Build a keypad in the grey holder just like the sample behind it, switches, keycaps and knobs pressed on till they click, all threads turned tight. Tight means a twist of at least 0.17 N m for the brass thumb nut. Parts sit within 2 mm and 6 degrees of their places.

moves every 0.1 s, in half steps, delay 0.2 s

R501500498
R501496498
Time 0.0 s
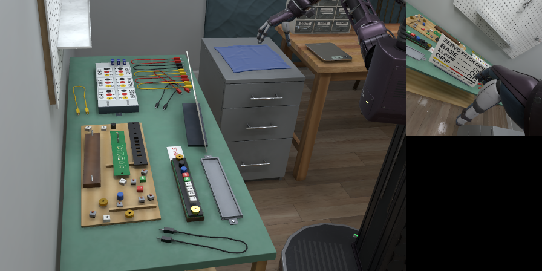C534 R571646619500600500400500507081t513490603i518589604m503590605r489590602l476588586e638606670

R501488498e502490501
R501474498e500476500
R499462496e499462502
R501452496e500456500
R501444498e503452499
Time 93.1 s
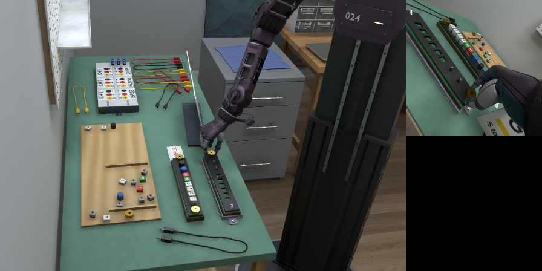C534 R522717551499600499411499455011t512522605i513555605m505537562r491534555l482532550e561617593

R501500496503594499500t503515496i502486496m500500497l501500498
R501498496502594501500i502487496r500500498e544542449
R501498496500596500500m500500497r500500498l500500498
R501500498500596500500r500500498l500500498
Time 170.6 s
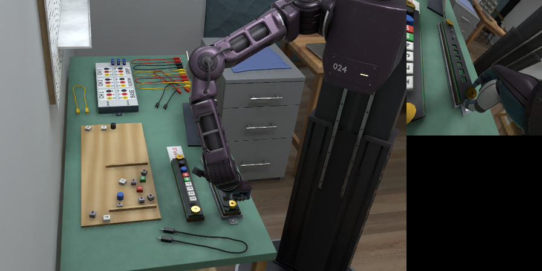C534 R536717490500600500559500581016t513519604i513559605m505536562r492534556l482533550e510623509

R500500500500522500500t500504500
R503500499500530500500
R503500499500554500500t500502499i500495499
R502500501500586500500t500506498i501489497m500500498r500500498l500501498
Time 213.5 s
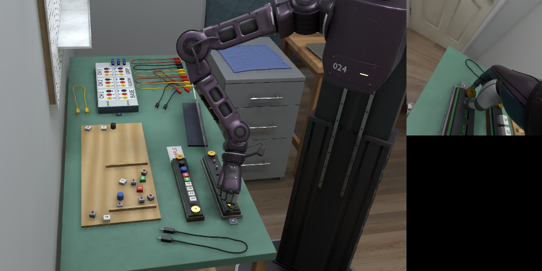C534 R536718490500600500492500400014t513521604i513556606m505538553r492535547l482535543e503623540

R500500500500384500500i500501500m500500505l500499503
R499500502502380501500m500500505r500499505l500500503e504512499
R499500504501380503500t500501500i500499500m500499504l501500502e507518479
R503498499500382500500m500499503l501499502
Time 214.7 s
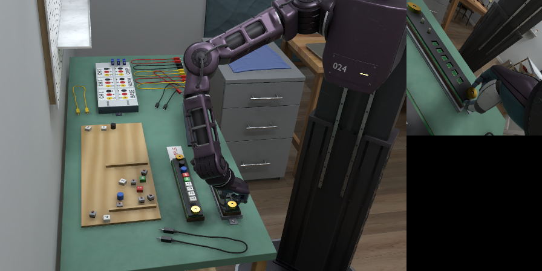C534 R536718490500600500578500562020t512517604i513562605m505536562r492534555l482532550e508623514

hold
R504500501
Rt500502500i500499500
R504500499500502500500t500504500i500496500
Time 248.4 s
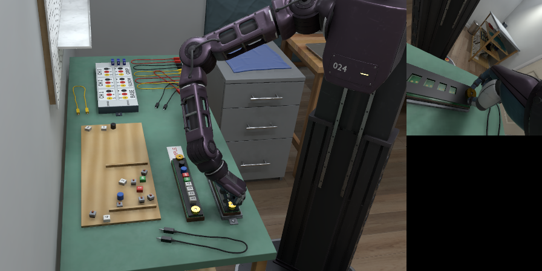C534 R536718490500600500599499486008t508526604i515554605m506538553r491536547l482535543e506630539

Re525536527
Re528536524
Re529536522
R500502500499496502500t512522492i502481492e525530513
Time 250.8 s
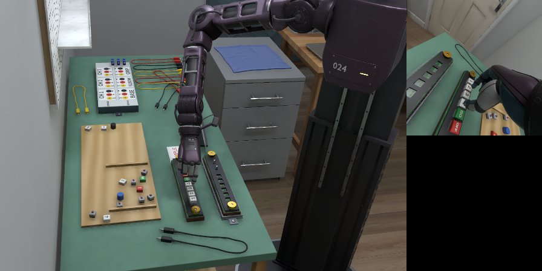C534 R507708507500600500504500400017t512518604i513560605m506536562r492534555l482532550e512619578

R451500528501582503500
R451500532502584501500
R451502532502586501500
R452502530502584501500
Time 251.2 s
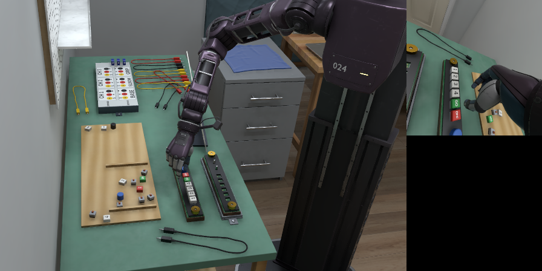C534 R498708512501600499454500411017t512518604i513560605m506536562r492534555l482532550e528633588

R451502528502584501500
R450502530502584501500
R448502531502584501500
R443502534502582501500
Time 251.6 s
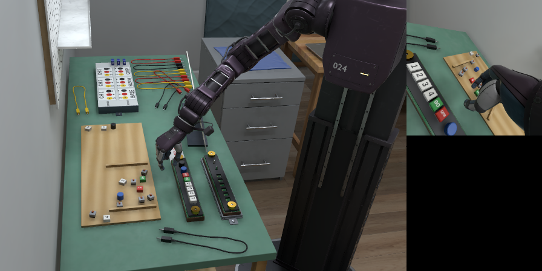C534 R488708519500600499412500452017t512518604i513560605m506536562r492534555l482532550e544649585

R441506531500578500500e492536428
R447518527501566498500
R460528520501550498500
R480534508503526499500
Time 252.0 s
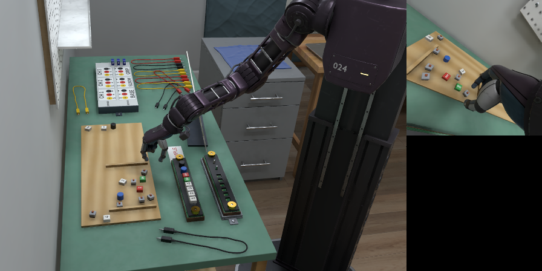C534 R476709526500600499400500507017t512518604i513560605m506536562r492534555l482532550e548659572

R496528499
R503516497500500500500
R503506497
hold
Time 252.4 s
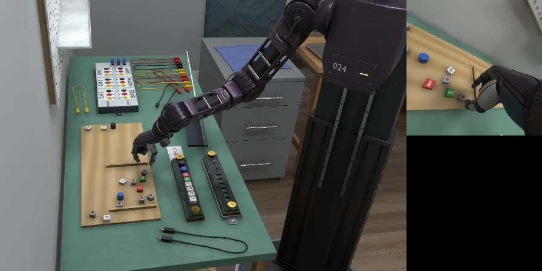C534 R470714529500600500404500529017t512518604i513560605m506536562r492534555l482532550e546662564

hold
hold
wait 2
R501518498500502500500
R501534498
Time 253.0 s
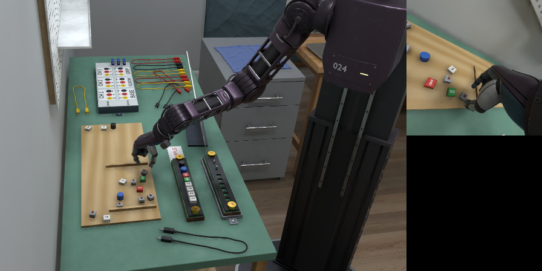C534 R470715529500600500404500529017t512518604i513560605m506536562r492534555l482532550e546662564

R501536498
R501526498
R503516499
hold
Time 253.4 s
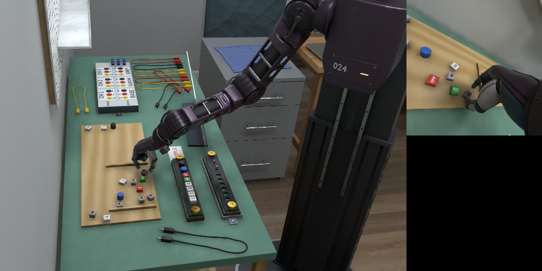C534 R470721529500600500405500530017t512518604i513560605m506536562r492534555l482532550e547663562

hold
hold
Rt500504500i499495500
hold
Ri500495500
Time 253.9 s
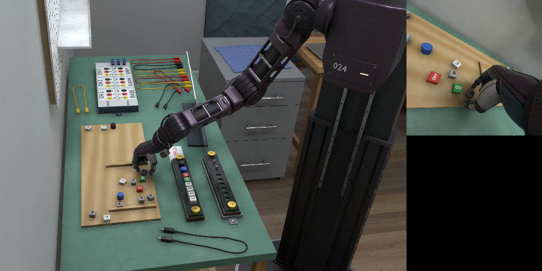C534 R470723529500600500405500530017t512518604i513560605m506536562r492534555l482532550e547663561

Rt500503501i500494500
Rt500503501i501494500
Rt500504500i500494500
Rt500506500i501494500
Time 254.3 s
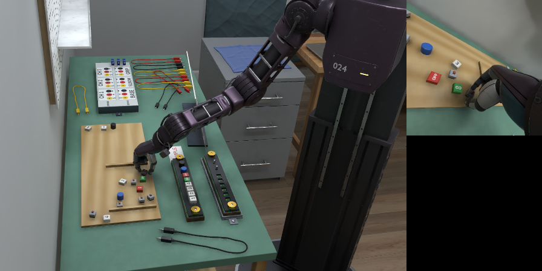C534 R470723529500600500405500530010t512522604i513554606m506536562r492534555l482532550e547663561

Rt500502499i500497499
Rt501506498i501494497
Rt501511497i502490496m500500498r500500498l500501498
Rt501514496i502488496m500500497l501500498
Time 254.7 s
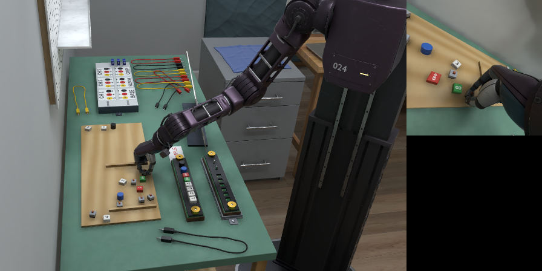C534 R470723529500600500405500530006t512525605i513550606m506536562r492534555l482532550e547663561

Rr500500498
R501484498i502488496m500500497r500500498l501500498
R503460499500498500500m500500497r500500498
R520438490502494501500t502512496r500500498l500500498
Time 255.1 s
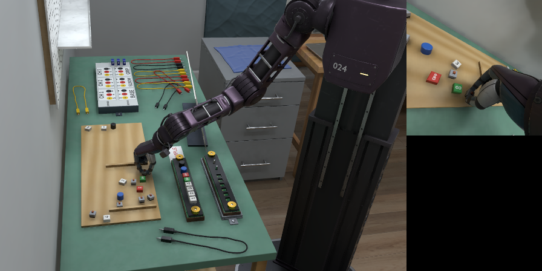C534 R470723529500600500405500530004t512526604i513549606m506536560r492534553l483533548e547663561

R551428475502486501500
R583442460500480500500m500500497r500500498l500500498e539500536
R606470449500474500500e551504530
R618494442500472500500e558508521
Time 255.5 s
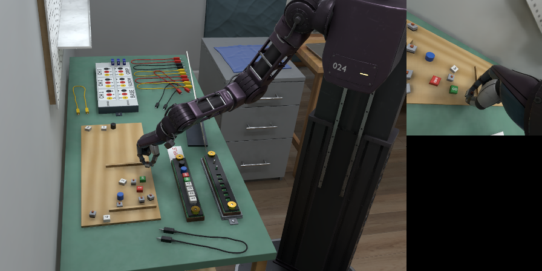C534 R474712527500600500403500526004t512526604i514549606m506536557r492534551l482533546e549663565

R621502441501470498500m500501498r500501498l500501499
R621502441501470498500
R619500440501470498500e576512494
R619500438498470499500e580510487
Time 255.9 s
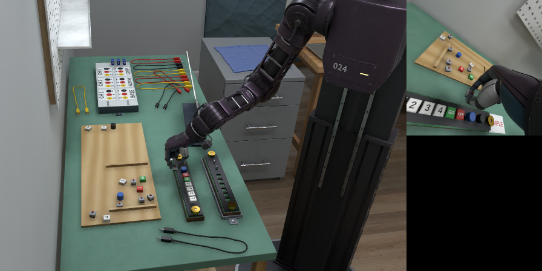C534 R497708516499600500400499507004t512526604i514549606m506537554r492534549l482533544e560664570

R619502440498474499500t502511497r500501499l500501499e561504495
R606512447500478500500e543500497
R583528458501484498500e534502494
R553538473501490498500
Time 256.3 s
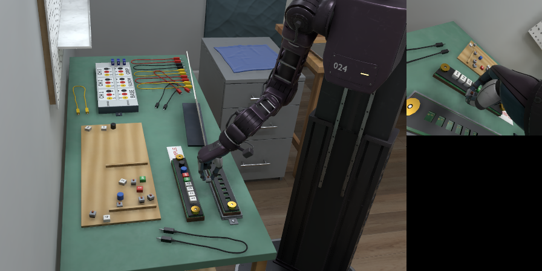C534 R521708505500600500401500487005t512526604i514549606m506537553r492535548l482534544e575666570

R523538489
R506528496
hold
R501502498
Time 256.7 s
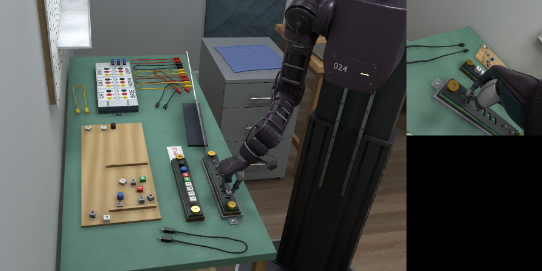C534 R533715499500600500402500479005t513526604i514549606m506537553r492536548l482535543e580666568

hold
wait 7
R499502497
hold
R501500498t503512497r499501499
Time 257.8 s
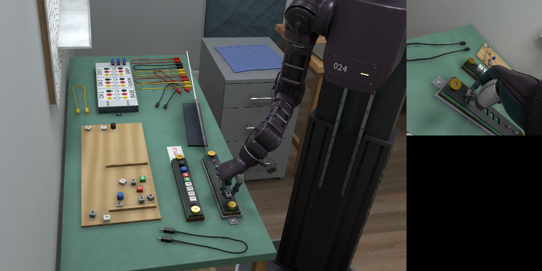C534 R533716499500600500402500479005t513526604i514549606m506537553r492536548l482535543e580666568

hold
hold
R501502498506502496500
R501504498513504492500
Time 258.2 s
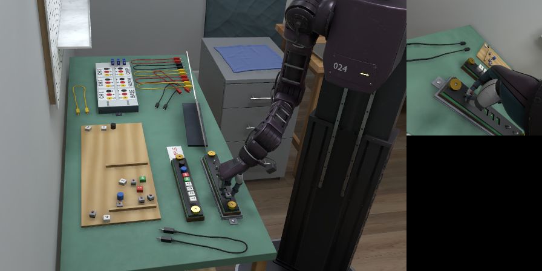C534 R533716499500600500402500479005t514526604i514549606m506537553r491536547l482535543e580666568

R499504496516506489500
R499504496516506489500e508512458
R499504496516504490500e526510454
R501506496513502494500e533508458
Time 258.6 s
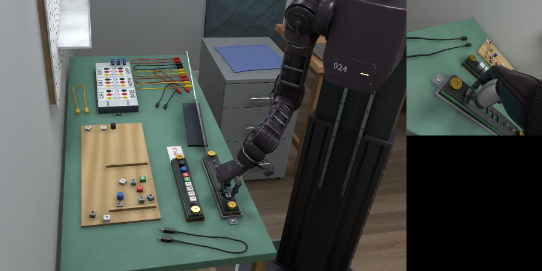C534 R533717499506599509402508482005t514526605i514549606m506537553r491536547l482535543e579667564

R501504496507500498500t500511497i502487495
R499502496
R497500495499500502500
R497500495494500504500
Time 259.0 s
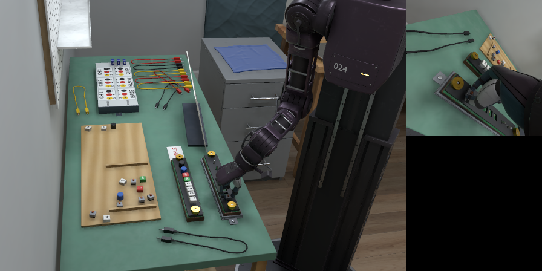C534 R533718499510598515402512484005t514526605i514549606m506537553r491536547l482535543e584669556

R501502498486500510500
R503502503479500514500
R504502506479500512500
R504502506484500510500t503513496i501489496e506488534
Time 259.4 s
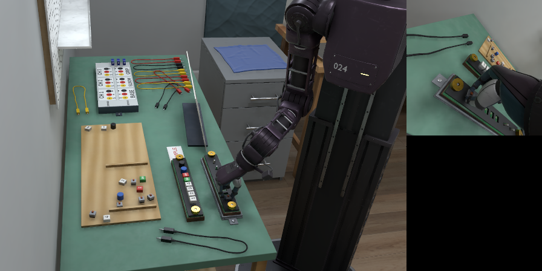C534 R533718499506599509402507484005t512525605i514548605m506537553r491536547l482535543e585669558

hold
hold
R503500499
hold
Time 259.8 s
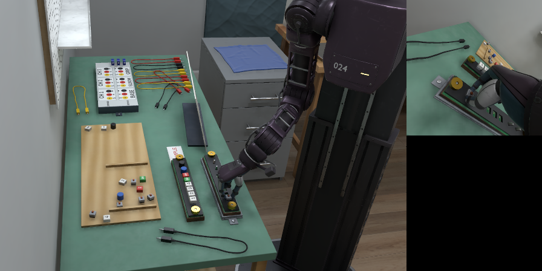C534 R533718499500600500401500483005t513525605i514548605m506537553r491536547l482535543e587667564

hold
Rt501506498i501494498
Rt500499500i500499500
Rt500498500i500502500
Rt500496500i499504500
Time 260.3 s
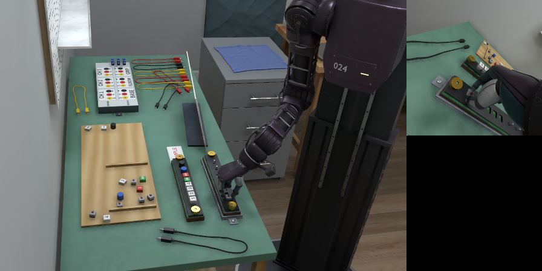C534 R533718499500600500401500483005t513525605i514548605m506537553r491536547l482535543e587667564

Rt500492500i499511500m500500502r500500501l500500501
Ri499511500m500499504r500498505l501498502
Rt500497500r500499503l500499504
Rt500501500m500499506r500498505l500499503
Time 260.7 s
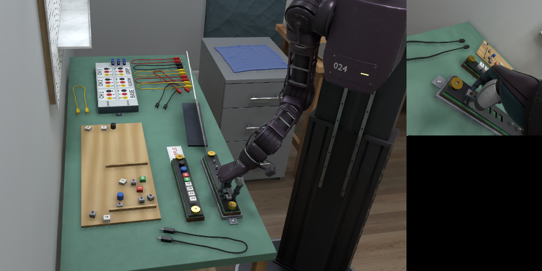C534 R534718499500600500401500483012t513521605i513553606m506537553r491536547l482535543e587667564

Ri500500499m499500505r500500503
Ri500499500m499500505l500500501
R501496498r500500502l501500501
R501488498l501500501
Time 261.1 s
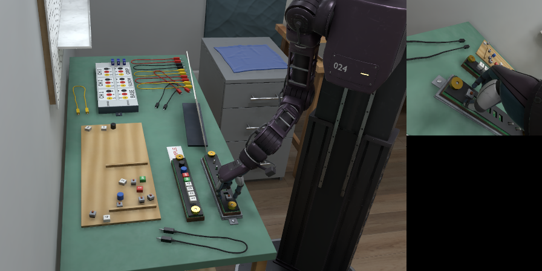C534 R534718499500600500401500483018t513518605i512561605m506536560r491534552l481533546e587667564

R495482496l501500501
R485480495r500500501l500500501
R477484492l500500501
R480492491l500500501
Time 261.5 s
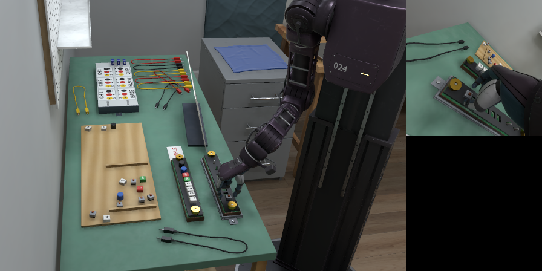C534 R533716499500600500401500483017t513519605i513561606m505536562r491534554l482533548e587667564

R485498493r500499501l500500501
Rl500500501
R499504497
R503510499
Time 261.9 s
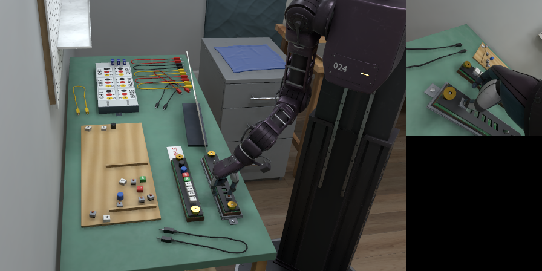C534 R529714498500600500401500483017t513519605i513561606m505536562r491534555l482533549e584667563

R503518499l501500501
R503526499
R500528500t500499500
R500528500
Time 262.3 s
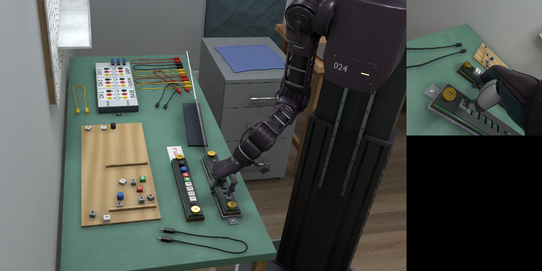C534 R529715498500600500401500483017t513519604i513561606m505536562r491533556l482533550e584667562

R496514501502502501500t501498501
R493490502501504503500
R470470503501518503500t501498502
R435456504501538503500
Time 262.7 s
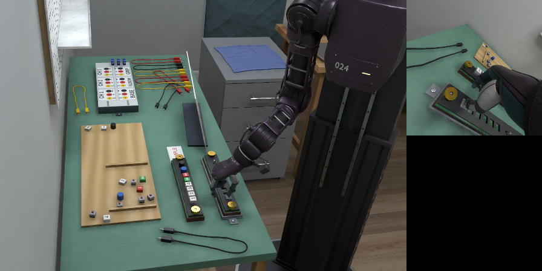C534 R529716498501600500401501484016t512520603i513561606m505536562r491533556l482533550e583668562

R408462503499554502500e482518408
R396480503499564502500t500501500e491514368
R396494503502568501500e488504344
R398500504502570501500e466490341
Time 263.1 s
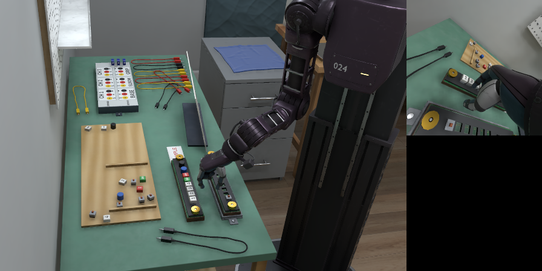C534 R517709499500600500400500506018t513518605i513561606m505536562r491533556l482533550e581670552

R399500505502568501500e439478360
R395500505502568501500e412466378
R399506505502558501500e399462412
R415518503501544503500e401466455
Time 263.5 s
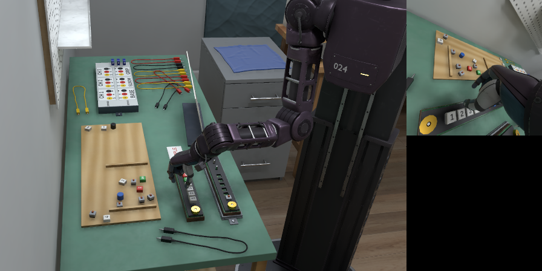C534 R496709499501600500414501552018t513518605i513561606m505536562r491533556l482533550e575669522

R442526502501528503500e423478489
R476528503499512502500e456494513
R497522501e482502517
R504512501
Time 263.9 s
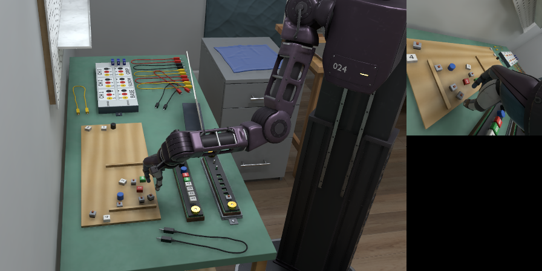C534 R478712500501600500436500577018t513518605i513561606m505536562r491533556l482533550e556663510

hold
hold
hold
hold
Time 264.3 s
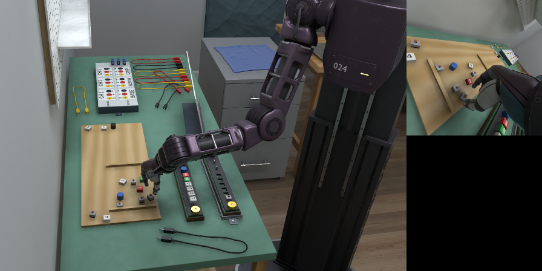C534 R478715500500600500437500577018t513518605i513561606m505536562r491533556l482533550e554663512

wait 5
R502498501
hold
hold
hold
R504518501500502500500
R506536502502504501500
R504538501
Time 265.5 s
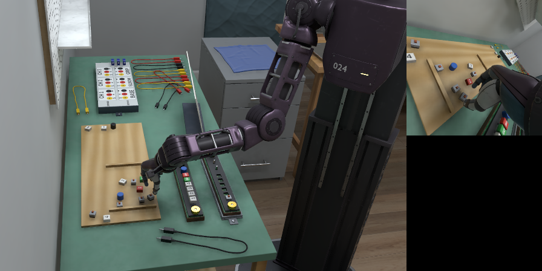C534 R478715500500600500437500577018t513518605i513561606m505536562r491533556l482533550e554663512

R502528501
hold
R503504499
hold
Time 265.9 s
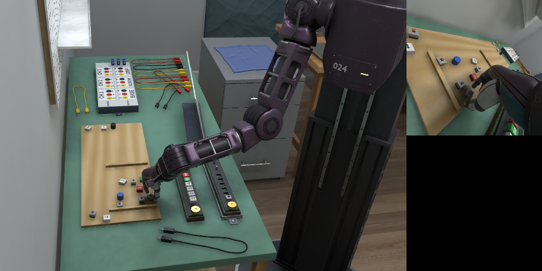C534 R478723501500600501438499578018t513518605i513561606m505536562r491533556l482533550e553662513

hold
R502498501
Rt500507500i500494500
hold
Ri500494500
Rt500506500i501493500
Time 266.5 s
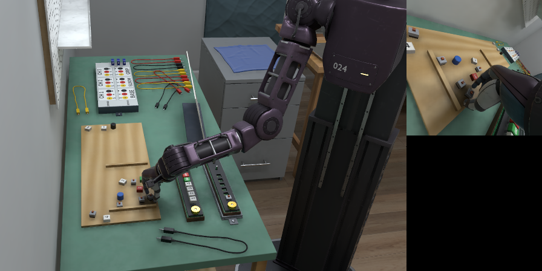C534 R478723500500600501438500578016t513519605i513560606m505536562r491533556l482533550e552662513

Rt500506500i501494500
Rt500506500i501493500
Rt500504499i500496499
Rt501508497i501491497m500500499r500501499l500500499
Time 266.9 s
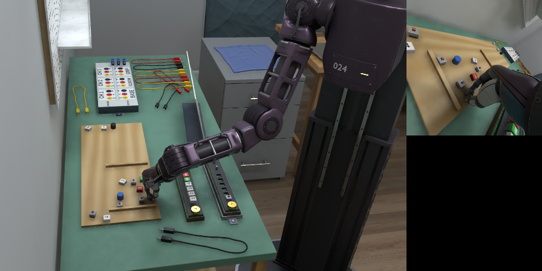C534 R478723500500600501438500578005t513527605i513553606m505536562r491533556l482533550e552662513

Rt501512495i502487495m501500497r500500497l500500498
Rt501514495i502487495
R502486501m500500497l501500498e507500492
R502464501500498500500t501513496m500500497r500500498l501500498e514504496
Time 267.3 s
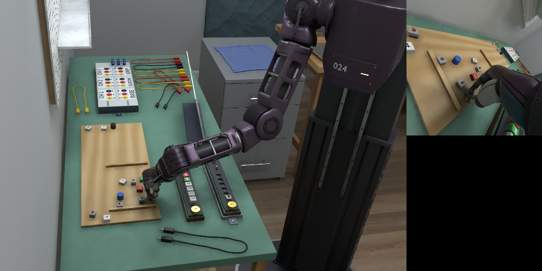C534 R478723500500600501438500578004t513527605i513551606m505536561r491534555l482533549e552662513

R515442499500486500500r500500498e534514511
R542430501500470500500e568524518
R570438506500454500500m500500497r500500498l500500498e596530534
R592464509500446500500e604534568
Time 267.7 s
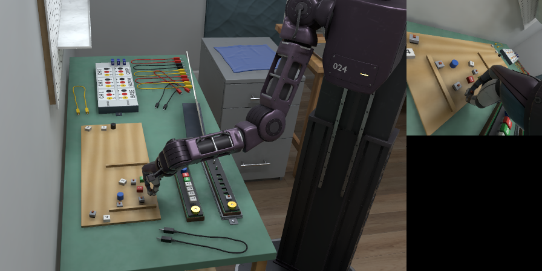C534 R479716500500600501435500576004t512528605i513551605m505537558r492533552l483533547e556664513

R601488508500440500500e589530605
R603500507500438500500t502513496m500500498r500501498l500500498e574522634
R603502507500436500500e552508648
R604502505501436498500e541494642
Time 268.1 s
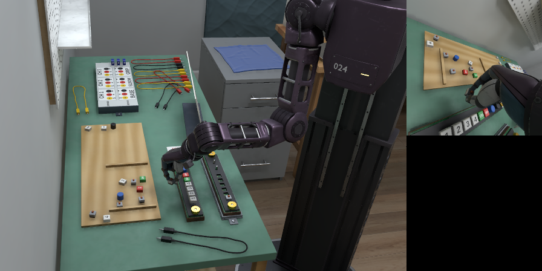C534 R495708502500600500413500549004t512527605i513551605m506537555r492533550l482533545e575670526

R608504506499438497500m500501499r500501499l500501499e541482630
R610504505499440497500e532472626
R599514506499450497500e522470606
R577530504501464498500e513474576
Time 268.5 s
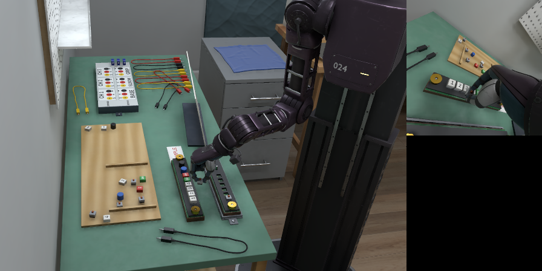C534 R516708504499600500400499507004t513527605i513551605m506537554r492534549l482533543e584670553

R550540502500478500500r500501499l500501500e499482548
R523540499500488500500e486490529
R507528498e483498513
R501514498
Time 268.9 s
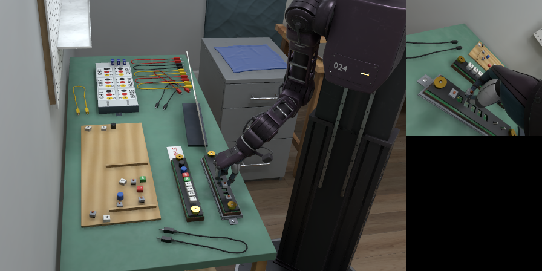C534 R532713505499600500402499480004t513527605i513551605m506538553r492535548l482534543e587664570

hold
hold
hold
hold
hold
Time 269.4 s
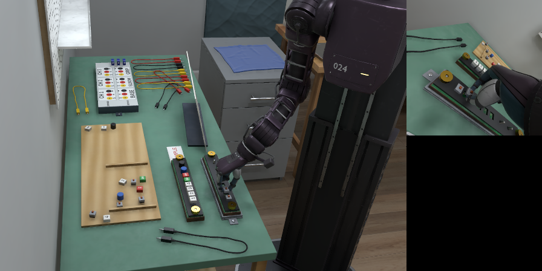C534 R532716505500600500402500478004t513527605i513551605m506538553r492536547l482535543e585664571

hold
hold
hold
R499500496
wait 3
R501502498506502494500
